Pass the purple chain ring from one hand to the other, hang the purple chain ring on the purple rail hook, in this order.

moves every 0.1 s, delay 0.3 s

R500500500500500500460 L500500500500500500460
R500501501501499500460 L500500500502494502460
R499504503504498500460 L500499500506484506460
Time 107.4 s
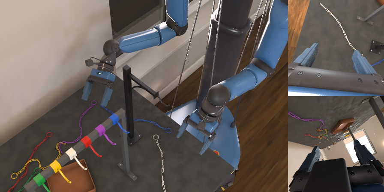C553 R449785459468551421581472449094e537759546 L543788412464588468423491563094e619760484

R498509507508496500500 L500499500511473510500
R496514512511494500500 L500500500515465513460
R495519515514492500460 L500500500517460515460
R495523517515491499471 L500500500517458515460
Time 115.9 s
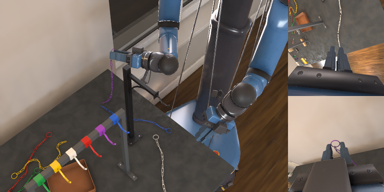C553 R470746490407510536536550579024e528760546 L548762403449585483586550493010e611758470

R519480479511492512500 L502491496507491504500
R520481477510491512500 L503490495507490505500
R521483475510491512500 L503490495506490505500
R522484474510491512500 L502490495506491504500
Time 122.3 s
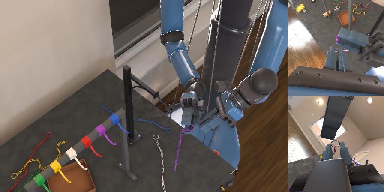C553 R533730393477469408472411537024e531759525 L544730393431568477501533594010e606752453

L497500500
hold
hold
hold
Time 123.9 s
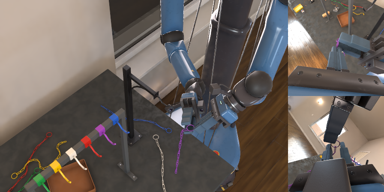C553 R533730393477469408472411537024e531759525 L541731392431569478502532595001e604752452

hold
hold
R500499500500500500520
hold
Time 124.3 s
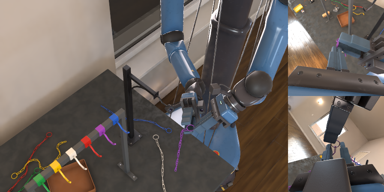C553 R533730393477469408472411537024e531759525 L541731392431569478502532595001e604752452

hold
hold
hold
hold
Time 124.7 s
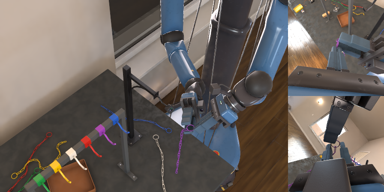C553 R533730393477469408472411537024e531759525 L541731392431569478502532595001e604752452

hold
hold
R500501502
R500502505
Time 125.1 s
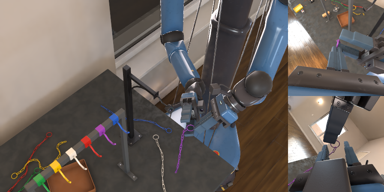C553 R533730393477469408472411537044e531759525 L540731392431569478502532595001e604752452

R500504511
R500507519
R498511526501500500500 L499499500500500501500
R494515530 L497498500
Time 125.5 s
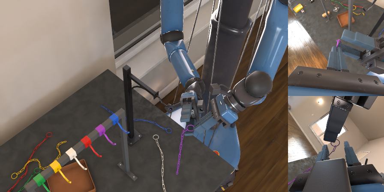C553 R533731395477469408472411537044e530759526 L541731392431569478502532595001e604752452

R491516529 L494498498499500503500
R490515525499500500500 L489497495499501505500
R492513519 L484497491499501506500
R495509513 L479495489498501508500
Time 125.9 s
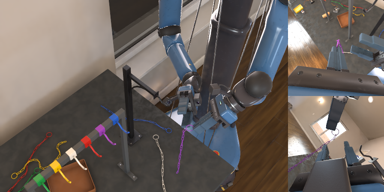C553 R531737406477470407472411536044e528760537 L540731392430568478502533595001e604752452

R497504507 L474493487497502510500
R499501502 L469492484496502512500
L464491482496502515500
L460489481496502517500
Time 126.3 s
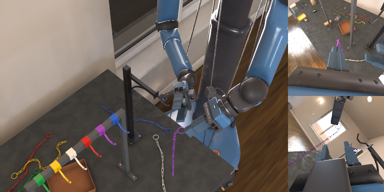C553 R528742414477470408472411536044e526760546 L531729388422559478500535594001e603751451

L458488479495502517500
L458488479495503517500
L460488481496503516500
L463489484496502515500
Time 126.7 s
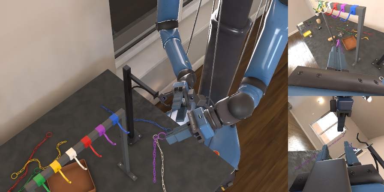C553 R528742414477469408472411536044e526760547 L515725380411539478495540592001e600749449

L466490489496501514500
L471491492497501512500
L476493494497501509500
L481494495498501507500
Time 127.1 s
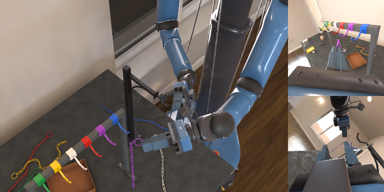C553 R528742414477469408472411536044e526760547 L497720372403516480489543589001e594745444

L487496497499500506500
L492497498499500504500
L496499499
L499499499
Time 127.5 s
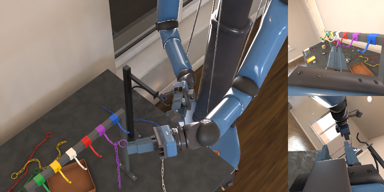C553 R528742414477469408472411536044e526760547 L487717369402502482485544588001e589742442

L500499500
hold
hold
hold
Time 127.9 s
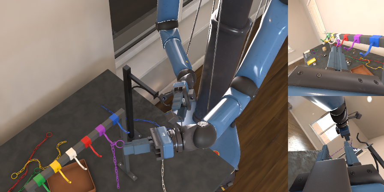C553 R528742414477469408472411536044e526760547 L485717368402500481483545588001e588741441

hold
hold
hold
hold
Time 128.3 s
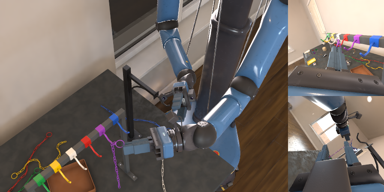C553 R528742414477469408472411536044e526760547 L485717368402500481483545588001e588741441

hold
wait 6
L499502501500499501500
L497504502501497502500
L495508503502495504500
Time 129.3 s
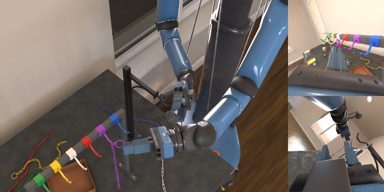C553 R528742414477469408472411536044e526760547 L485717368402500481483545588001e588741441

L493511505502494505500
L493511506501495503500
L494509505501496502500
L495508505
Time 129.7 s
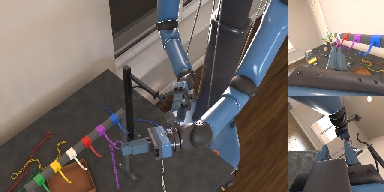C553 R528742414477469408472411536044e526760547 L484720369403496476477542588001e588743443

L495506505
L496505504
L496505504
L496505505
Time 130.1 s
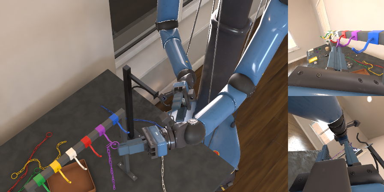C553 R528742414477469408472411536044e526760547 L481724372404494471471540587001e588745447

L496505505
L496504503
L497503503
L498501502
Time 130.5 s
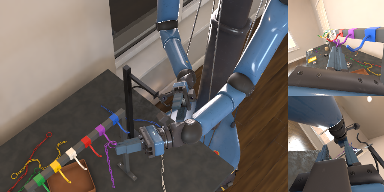C553 R528742414477469408472411536044e526760547 L479726373404494471472540587001e588745449

L498501502
L499500501
hold
hold
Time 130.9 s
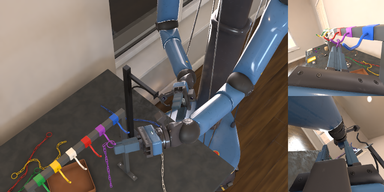C553 R528742414477469408472411536044e526760547 L478727374404494471471540587001e587745449

hold
hold
hold
hold
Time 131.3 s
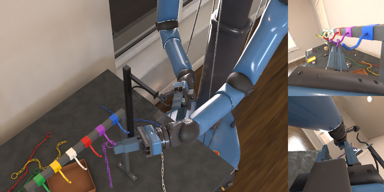C553 R528742414477469408472411536044e526760547 L478727375404494471472540587001e587745449

hold
hold
hold
hold
L500500500500500500515
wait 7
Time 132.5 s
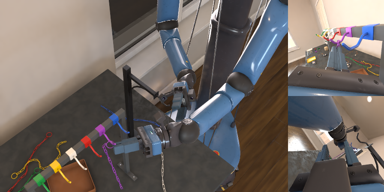C553 R528742414477469408472411536044e526760547 L478727374404494471472540587009e587745449

hold
hold
hold
L503499501
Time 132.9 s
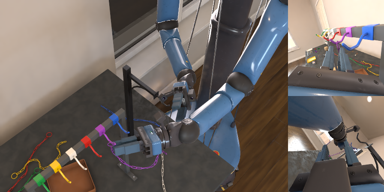C553 R528742414477469408472411536044e526760547 L478727374404494471472540587016e587745449

L506499502
L512501503
L520501502
L528500496
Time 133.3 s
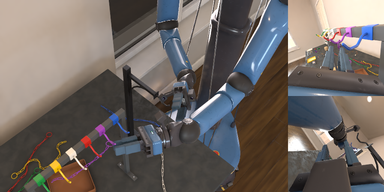C553 R528742414477469408472411536044e526760547 L478727375404494471472541587016e587745449

L534500489
L534501486
L530501486
L522501489
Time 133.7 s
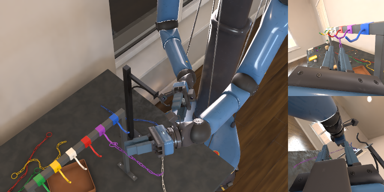C553 R528742414477469408472411536044e526760547 L488728374404494471471540587016e592748452

L514500493
L507499497
hold
hold
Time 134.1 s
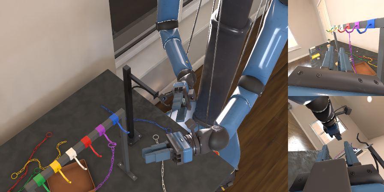C553 R528742414477469408472411536044e526760547 L500728368404494471472540587016e598750451

hold
hold
hold
hold
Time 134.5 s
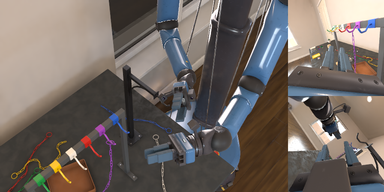C553 R528742414477469408472411536044e526760547 L501728368404494471472540587016e599750451

hold
hold
hold
hold
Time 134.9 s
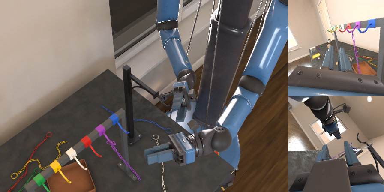C553 R528742414477469408472411536044e526760547 L501728368404494471472540587016e599750451

hold
hold
hold
hold
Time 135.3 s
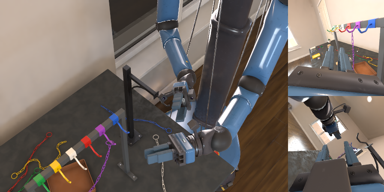C553 R528742414477469408472411536044e526760547 L501728368404494471472540587016e599750451

hold
hold
hold
hold
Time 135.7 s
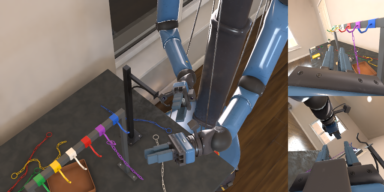C553 R528742414477469408472411536044e526760547 L501728368404494471472540587016e599750451

hold
hold
hold
hold
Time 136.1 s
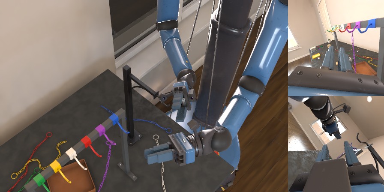C553 R528742414477469408472411536044e526760547 L501728368404494471472540587016e599750451

hold
hold
hold
hold
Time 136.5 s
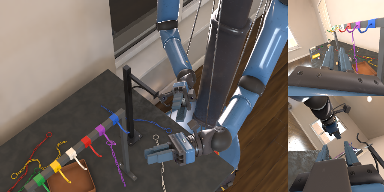C553 R528742414477469408472411536044e526760547 L501728368404494471472540587016e599750451

hold
hold
hold
hold
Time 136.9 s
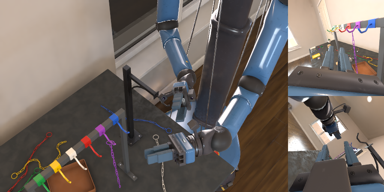C553 R528742414477469408472411536044e526760547 L501728368404494471472540587016e599750451

hold
hold
hold
hold
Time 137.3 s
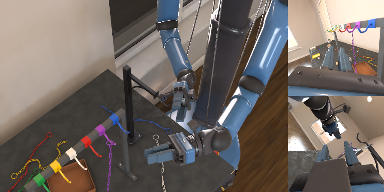C553 R528742414477469408472411536044e526760547 L501728368404494471472540587016e599750451

hold
hold
hold
hold
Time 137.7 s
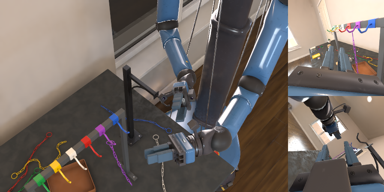C553 R528742414477469408472411536044e526760547 L501728368404494471472540587016e599750451

hold
hold
hold
hold
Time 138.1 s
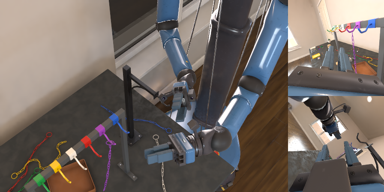C553 R528742414477469408472411536044e526760547 L501728368404494471472540587016e599750451

hold
hold
hold
hold
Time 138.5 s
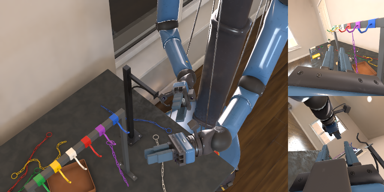C553 R528742414477469408472411536044e526760547 L501728368404494471472540587016e599750451

hold
hold
hold
hold
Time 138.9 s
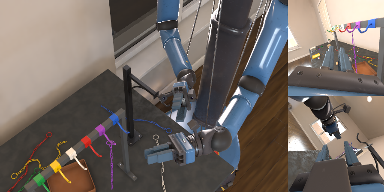C553 R528742414477469408472411536044e526760547 L501728368404494471472540587016e599750451

hold
hold
hold
hold
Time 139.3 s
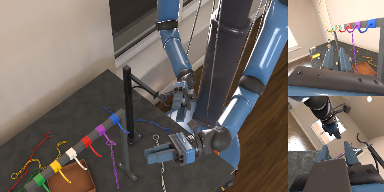C553 R528742414477469408472411536044e526760547 L501728368404494471472540587016e599750451

hold
hold
hold
hold
